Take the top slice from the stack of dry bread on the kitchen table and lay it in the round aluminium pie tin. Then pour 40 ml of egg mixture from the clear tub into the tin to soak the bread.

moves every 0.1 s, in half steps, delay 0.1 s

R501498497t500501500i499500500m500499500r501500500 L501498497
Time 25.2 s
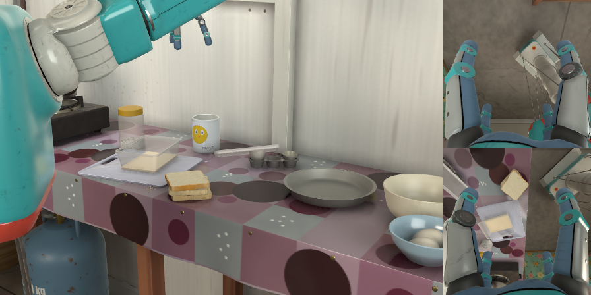C517 R477524538500600500401500486126t500427623i572500623m500572623r428500623e513484477 L378539524500600499599500515126t500573623i573500623m500427623r427500623e312499497

R501506497t500505500i495500500m500495500r505500500
R501518497
R503542498500498500500t500504500i496500500m500496500r504500500
R503570498500494500500t500503500i497500500m500497500r503500500
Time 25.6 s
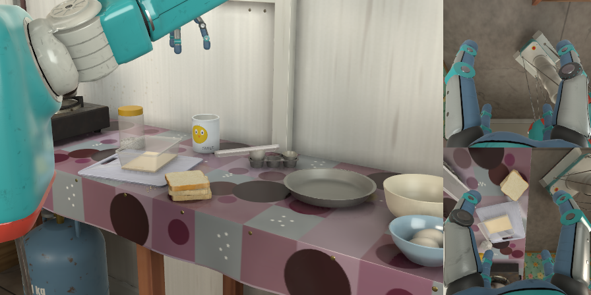C517 R477527538500600500401500486122t500432623i568500624m500568624r432500624e513484477 L378539523500600499599500515126t500573623i573500623m500427623r427500623e312499497

R505592497500494500500t500505501i492500502m500492502r508500502
R505602497500494500500t500518503i472500503m500472503r528500503
R505608497500494500500t500503501i493500501m500493501r507500501
R505608497501494502500t500514501i478500500m500478500r522500500e504520507
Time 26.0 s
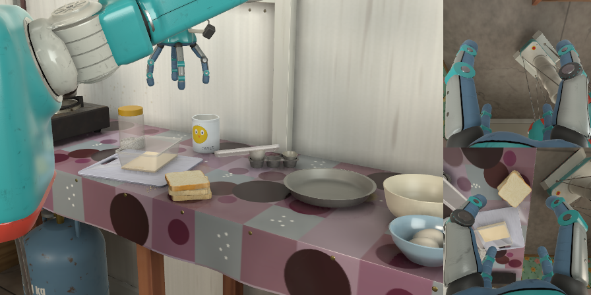C517 R478548538500600500402500481097t500443625i553500626m500553626r447500626e516489477 L378539523500600499599500515126t500573623i573500623m500427623r427500623e312499497

R505606497501494502500t500491498i515500497m500515497r485500497
R504606495500494500500t500492498
R504600495500494500500
R503588498i508500498m500508498r492500498
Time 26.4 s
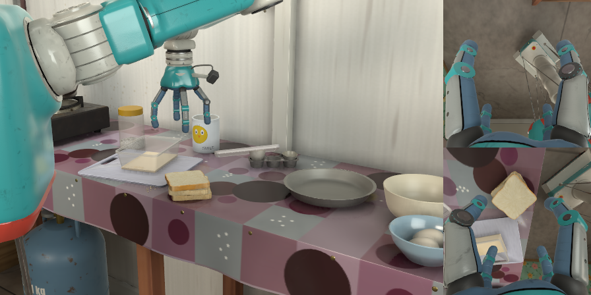C517 R479571537500600500403500477109t500438624i560500625m500560625r440500625e516494479 L378539523500600499599500515126t500573623i573500623m500427623r427500623e312499497

R503578498
R501572497 L499496498
R501558497e491518520
R499542498e490512518
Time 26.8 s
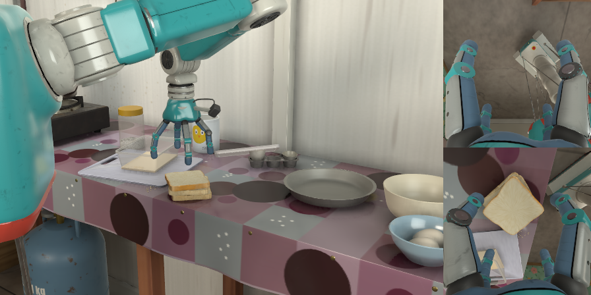C517 R479589537500600500403500476116t500435624i565500623m500565623r435500623e515500484 L378539523500600499599500515126t500573623i573500623m500427623r427500623e312499497

R500522500
R501508497500498500500
hold
R499496498
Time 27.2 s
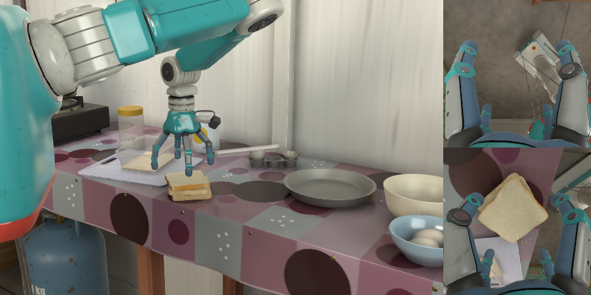C517 R480593537500600500403500475116t500435624i565500623m500565623r435500623e514502486 L378539524500600499599500515126t500573623i573500623m500427623r427500623e312499497

hold
hold
hold
R501494497
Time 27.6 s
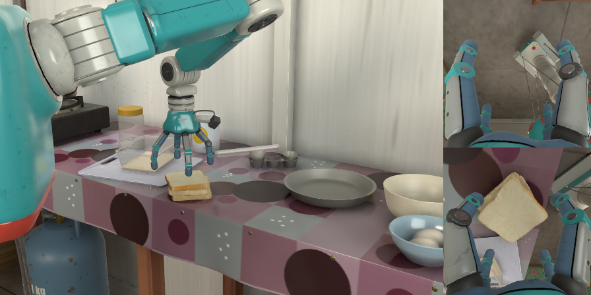C517 R479593537500600500403500475116t500435624i565500623m500565623r435500623e514502486 L378539524500600499599500515126t500573623i573500623m500427623r427500623e312499497

hold
hold
hold
R504502502
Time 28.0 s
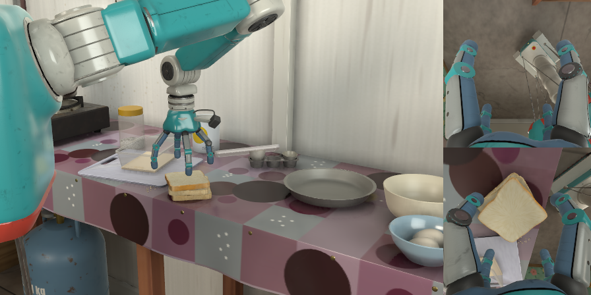C517 R479593537500600500403500475116t500435624i565500623m500565623r435500623e514502486 L378539524500600499599500515126t500573623i573500623m500427623r427500623e312499497

R509510506
R510522508501502502500
R508530505
R504534502
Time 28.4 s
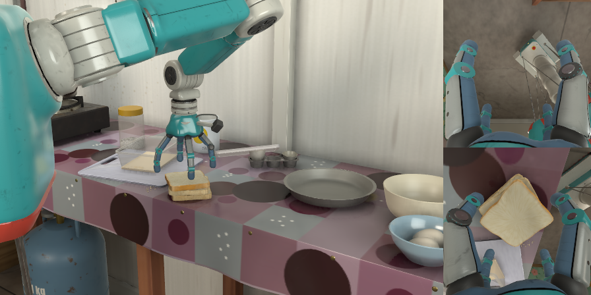C517 R481596538500600500403500476116t500435624i565500623m500565623r435500623e514503487 L378539524500600499599500515126t500573623i573500623m500427623r427500623e312499497

R500534500
R501528497
R501520497
R501510497
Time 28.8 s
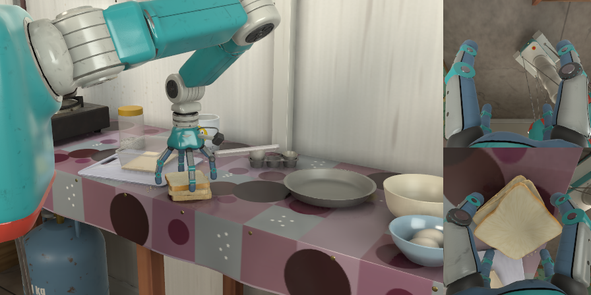C517 R481603539500600500403500475116t500435624i565500623m500565623r435500623e513507489 L378539524500600499599500515126t500573623i573500623m500427623r427500623e312499497

hold
hold
Rt500505500i496500500m500496500r504500500
Rt500512500i488500500m500488500r512500500
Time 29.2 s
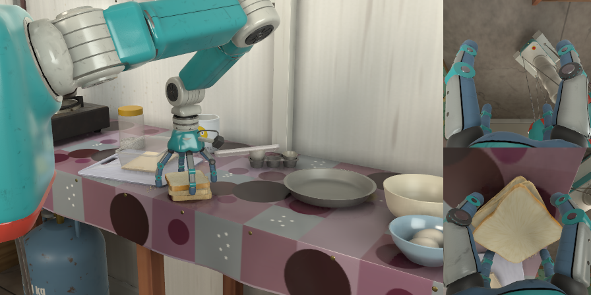C517 R481605539500600500403500475116t500435624i565500623m500565623r435500623e512508490 L378539524500600499599500515126t500573623i573500623m500427623r427500623e312499497

hold
Rt500508500i489500500m500489500r511500500
Rt500505500i496500500m500496500r504500500
Rt500504500i495500500m500495500r505500500
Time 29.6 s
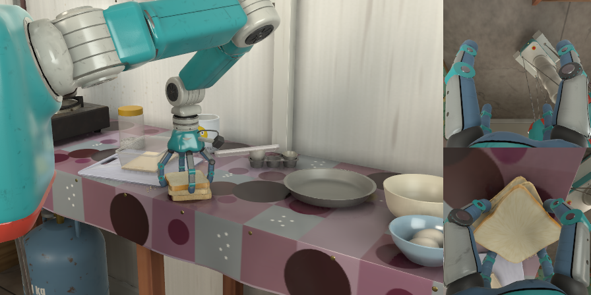C517 R481605539500600500403500475092t500447624i553500623m500552623r447500623e512508489 L378539524500600499599500515126t500573623i573500623m500427623r427500623e312499497

Rt500505500i495500500m500496500r505500500
Rt500500499
Rt500502500
Rt500502500
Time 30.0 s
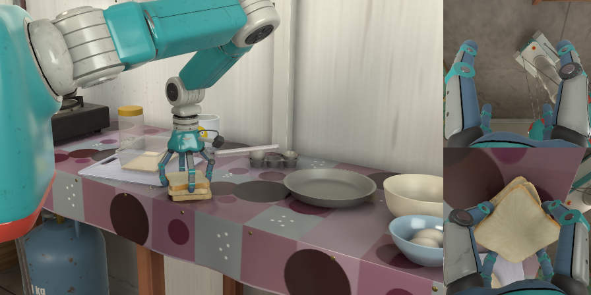C517 R481605539500600500403500475086t500449623i550500623m500549623r450500623e512508489 L378539524500600499599500515126t500573623i573500623m500427623r427500623e312499497

Rt500502500i496500500m500496500r504500500
hold
Rt500501500i495500500m500496500r504500500
Rt500502500m500496500r504500500
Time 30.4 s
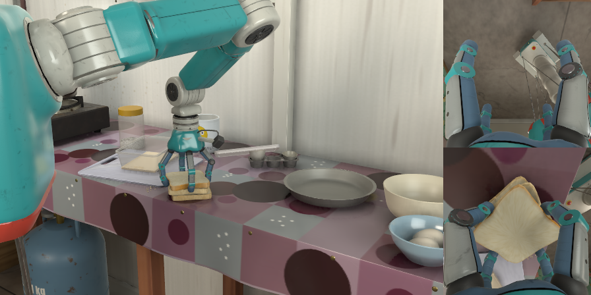C517 R481604539500600500403500475083t500450623i549500623m500547623r452500623e512508489 L378539524500600499599500515126t500573623i573500623m500427623r427500623e312499497

Ri496500500r504500500
Rt500503500i496500500r504500500
Ri496500500m500497500r504500500
hold
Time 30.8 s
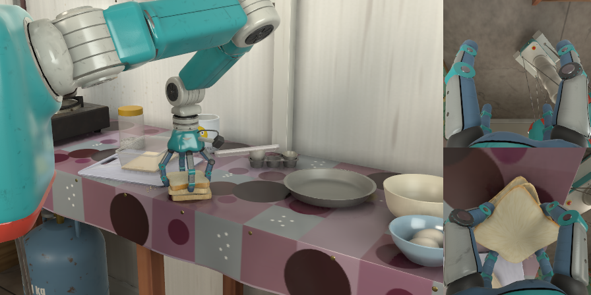C517 R481604539500600500403500475080t500452623i547500623m500545623r454500623e512508489 L378539524500600499599500515126t500573623i573500623m500427623r427500623e312499497

R500496500
R500492500
R500486500
R499480498i498500500m500499500
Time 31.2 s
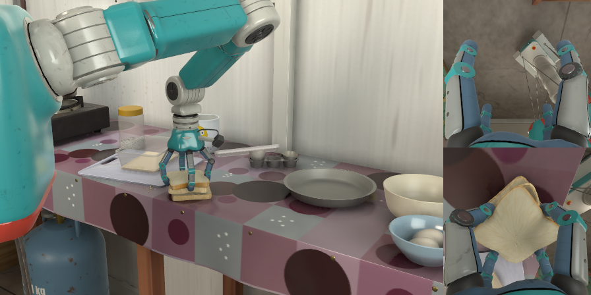C517 R481604539500600500403500475078t500452623i546500623m500544623r455500623e512508489 L378539524500600499599500515126t500573623i573500623m500427623r427500623e312499497

R499476498
R502468499r501500500
R502460499t500501500
R502456499
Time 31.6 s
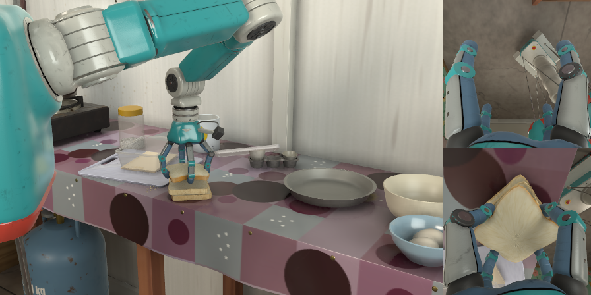C517 R481598539500600500403500475077t500453623i545500623m500543623r456500623e513506488 L378539524500600499599500515126t500573623i573500623m500427623r427500623e312499497

R499458498e502482492
R499468498e498482497
R501480497r501500500e501488494
R501490497
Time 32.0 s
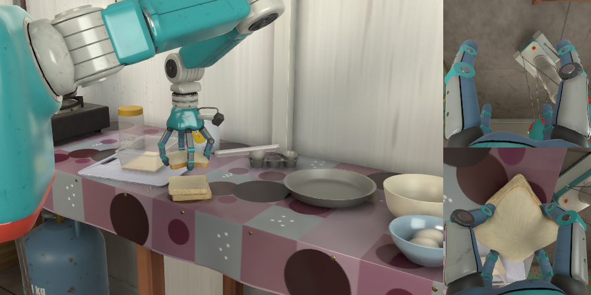C517 R481591539500600500403500476077t500453623i545500623m500543623r456500623e514502485 L377539524500600499599500515126t500573623i573500623m500427623r427500623e312499497

hold
hold
R500496500
R502496499
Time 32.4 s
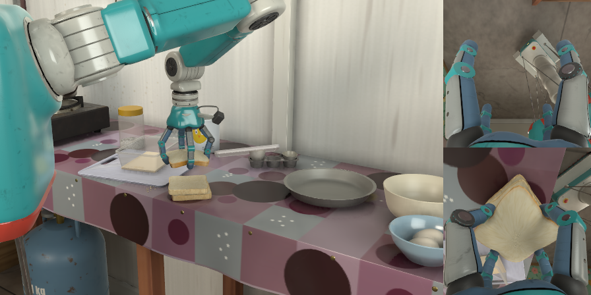C517 R481591539500600500403500476077t500453623i545500623m500543623r456500623e514501485 L377539524500600499599500515126t500573623i573500623m500427623r427500623e312499497

R509496499
R519498497
R537498495
R554496496500500500500
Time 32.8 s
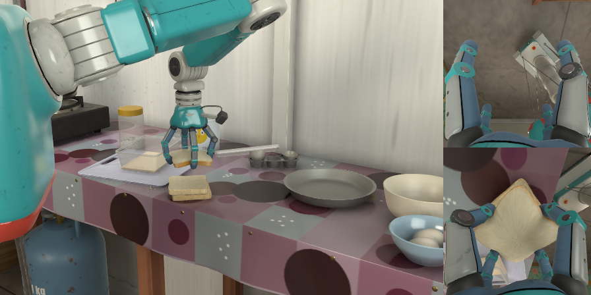C517 R484591538500600500403500475077t500453623i545500623m500543623r456500623e515501484 L377539524500600499599500515126t500573623i573500623m500427623r427500623e312499497

R573496496
R584498494
R590498493
R593498493
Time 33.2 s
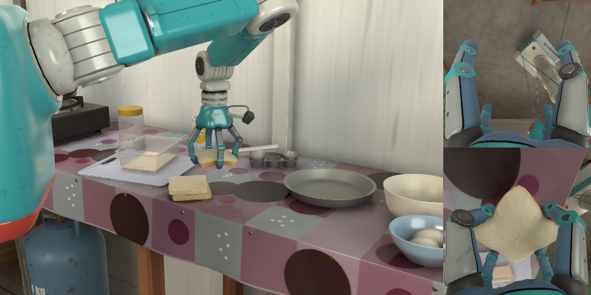C517 R500591537500600500403500475077t500453623i545500623m500543623r456500623e519501478 L378539524500600499599500515126t500573623i573500623m500427623r427500623e312499497

R591496494
R591496494
R591498494
R591498494
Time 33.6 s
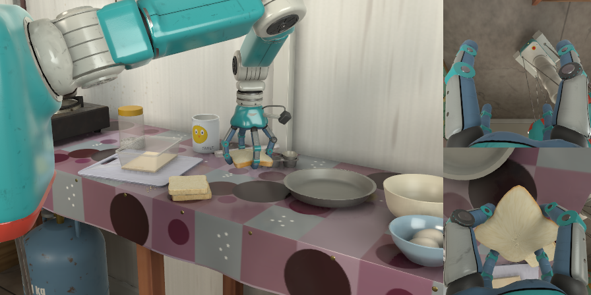C517 R520591536500600500403499475077t500453623i545500623m500543623r456500623e521502473 L378539524500600499599500515126t500573623i573500623m500427623r427500623e312499497

R591496494e501506502
R591496494e498508508
R592496496
R593500493
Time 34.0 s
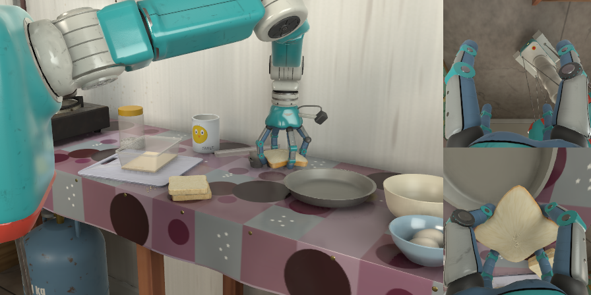C517 R540590535500600500403500475077t500453623i545500623m500543623r456500623e522504473 L377539523500600499599500515126t500573623i573500623m500427623r427500623e312499497

R591502494
R587506495
R572520494
R552536496
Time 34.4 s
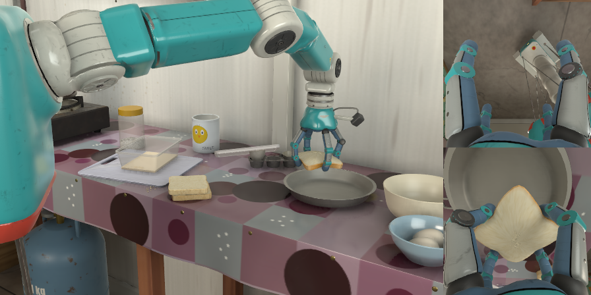C517 R559592534500600500403499475077t500453623i545500623m500543623r456500623e521511478 L378539523500600499599500515126t500573623i573500623m500427623r427500623e312499497

R531548497
R515550498
R506540498
R502530499
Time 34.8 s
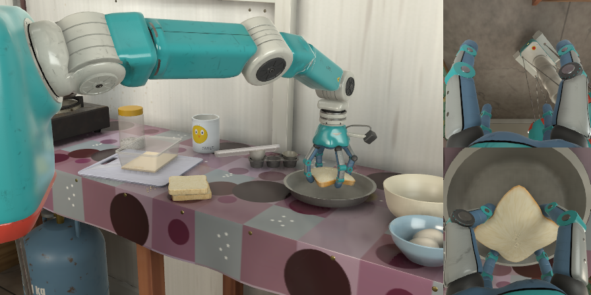C517 R564602533500600499403500475077t500453623i545500623m500543623r456500623e518524483 L378539524500600499599500515126t500573623i573500623m500427623r427500623e312499497

R501522497
R501516497
R502508499
hold
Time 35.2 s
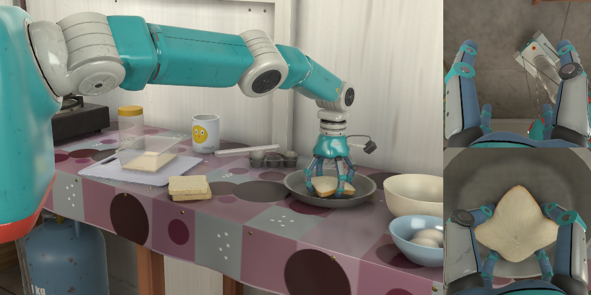C517 R564607533500600500403500475077t500453623i545500623m500543623r456500623e516529485 L378539524500600499599500515126t500573623i573500623m500427623r427500623e312499497

hold
R499496498
hold
hold
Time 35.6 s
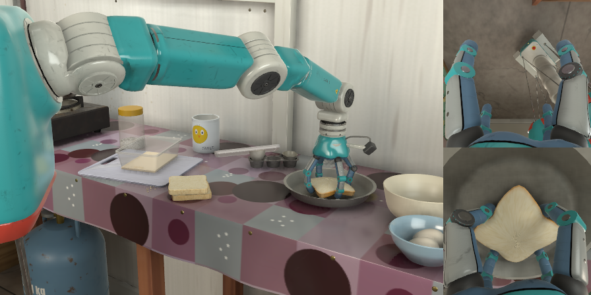C517 R564607533500600500403500475077t500453623i545500623m500543623r456500623e516530485 L378539524500600499599500515126t500573623i573500623m500427623r427500623e312499497

hold
Rt500498500i502500500m500503500r498500500
Rt500493500i508500500m500509500r491500500
Rt500490500i512500500m500514500r487500500
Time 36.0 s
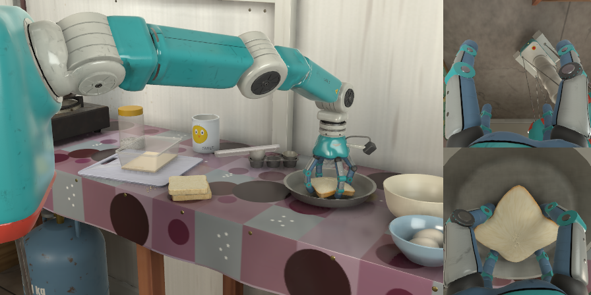C517 R564607533500600500403500475079t500452623i546500623m500544623r455500623e516530485 L378539524500600499599500515126t500573623i573500623m500427623r427500623e312499497

Rt500491500i511500500
hold
hold
hold
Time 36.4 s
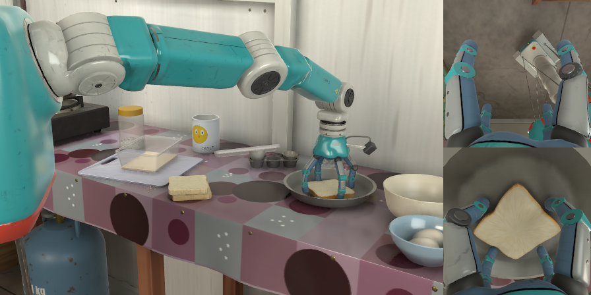C517 R564607533500600500403500475101t500443623i557500624m500557624r444500623e516530485 L378539524500600499599500515126t500573623i573500623m500427623r427500623e312499497

Rr499500500
hold
hold
hold
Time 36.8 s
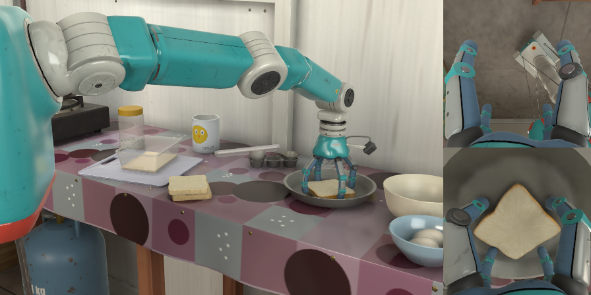C517 R564607533500600500403500475101t500442623i558500624m500557624r443500623e516530485 L378539524500600499599500515126t500573623i573500623m500427623r427500623e312499497

R499484498
R496468498
R494442494
R490422495t500496500i504500500m500505500r495500500
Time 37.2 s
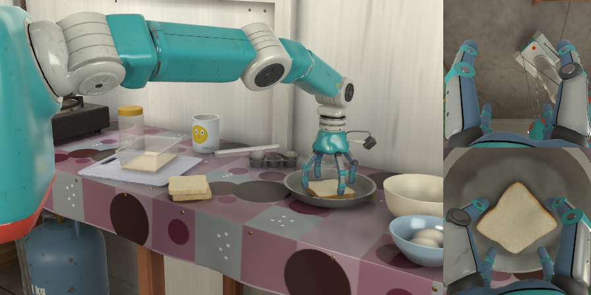C517 R564603533500600500403500475101t500442623i558500624m500557624r443500623e517526484 L378539524500600499599500515126t500573623i573500623m500427623r427500623e312499497

R477414501500502500500t500487500i513500500m500513500r487500500
R459420510500506500500t500487500i514500499m500515499r485500499
R436438526500510500500t500490499i511500499m500511499r489500499
R417458541500512500500
